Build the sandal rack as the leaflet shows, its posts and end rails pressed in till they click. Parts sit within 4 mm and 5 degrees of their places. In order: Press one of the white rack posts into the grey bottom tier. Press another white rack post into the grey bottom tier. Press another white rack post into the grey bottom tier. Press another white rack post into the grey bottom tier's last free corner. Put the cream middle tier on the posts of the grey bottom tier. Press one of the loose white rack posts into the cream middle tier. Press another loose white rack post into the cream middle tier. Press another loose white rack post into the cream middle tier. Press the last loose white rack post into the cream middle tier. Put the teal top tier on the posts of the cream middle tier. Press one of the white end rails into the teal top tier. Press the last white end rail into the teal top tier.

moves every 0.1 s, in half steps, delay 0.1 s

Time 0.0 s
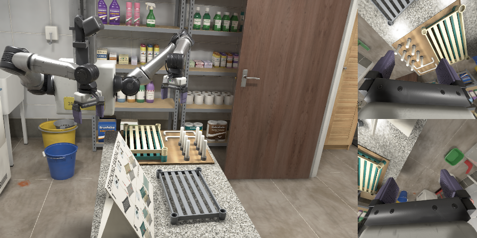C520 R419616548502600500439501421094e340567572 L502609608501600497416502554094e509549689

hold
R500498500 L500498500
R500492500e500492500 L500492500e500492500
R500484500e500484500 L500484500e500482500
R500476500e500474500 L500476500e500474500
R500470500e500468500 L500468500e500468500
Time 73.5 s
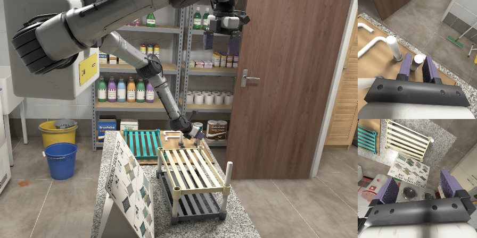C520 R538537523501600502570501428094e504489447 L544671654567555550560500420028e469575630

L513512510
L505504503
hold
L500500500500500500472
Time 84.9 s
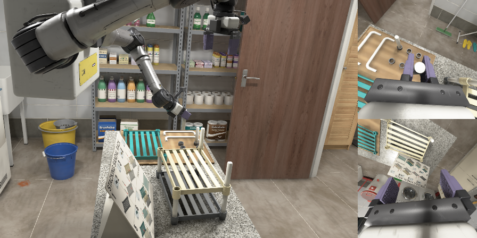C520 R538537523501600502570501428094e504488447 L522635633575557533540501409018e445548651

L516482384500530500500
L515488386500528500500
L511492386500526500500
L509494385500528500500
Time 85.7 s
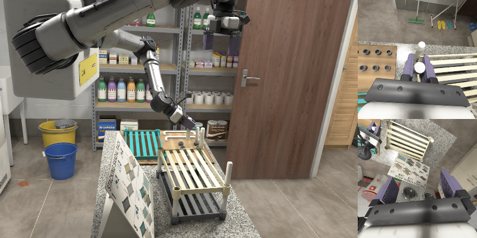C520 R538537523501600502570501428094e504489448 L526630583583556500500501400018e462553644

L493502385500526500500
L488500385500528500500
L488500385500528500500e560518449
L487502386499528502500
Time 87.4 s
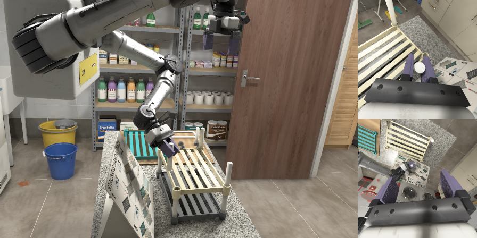C520 R538537523501600502570501428094e504488447 L506630511566557450440500420018e494570606

L508500482
L516502461
L522502439
L527502430
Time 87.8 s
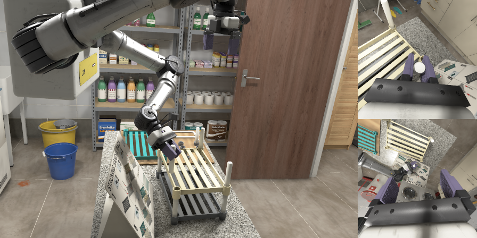C520 R538537523501600502570501428094e504488447 L508630505566556450440500420018e496571602

L525506433
L520512445
L513522466
L506528482e500512479
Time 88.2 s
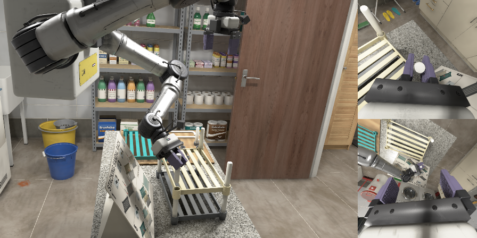C520 R538537523501600502570501428094e504488448 L513632492566556450440500420018e500574590

L500528496e497512489
L500526500500502500500e496512495
L499524502
L500524500
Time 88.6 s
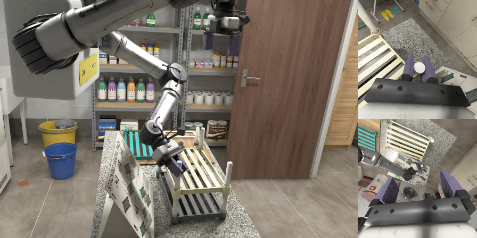C520 R538537523501600502570501428094e504489448 L514638491566556450439500421018e500576586

L500522500
L500520500
L500514500
L500514500
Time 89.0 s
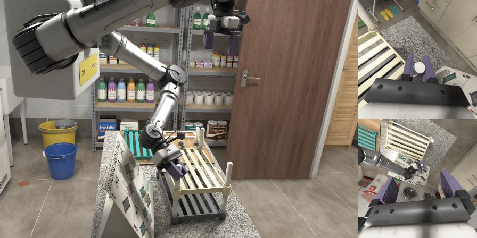C520 R538537523501600502570501428094e504489448 L514641491566556450439500421018e499579586

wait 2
L500508500
L500502500500500500516
L500500500
hold
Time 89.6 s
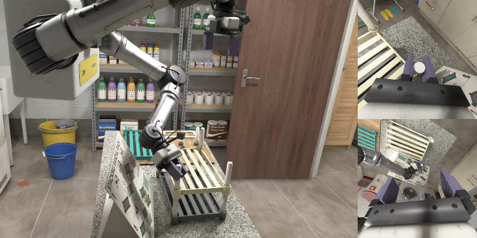C520 R538537523501600502570501428094e504489447 L514641491566556450439500421018e499579586

hold
hold
hold
L500496500
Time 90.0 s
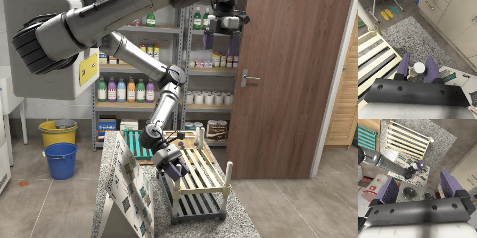C520 R538537523501600502570501428094e504489447 L514641491566556450439500421034e499579586

L500474500
L502448501
L505422507500498500500
L507414520500496500500
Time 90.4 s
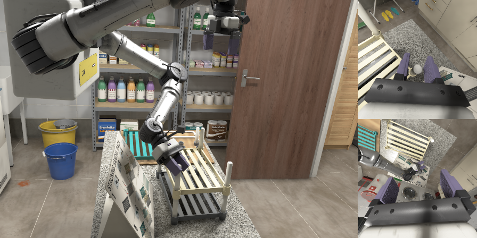C520 R538537523501600502570501428094e504489447 L514634491566556450439500421034e500576587

L516442553500490500500e504454549
L525480588500484500500e486468573
L528500611500478500500
L527502613499476502500
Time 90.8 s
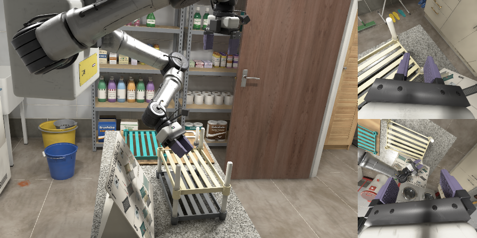C520 R538537523501600502570501428094e504489447 L518623505570556456446500416034e501567597

L527502613500476500500
L524500614500474500500
L522500614500474500500e454476575
L523500613500476500500
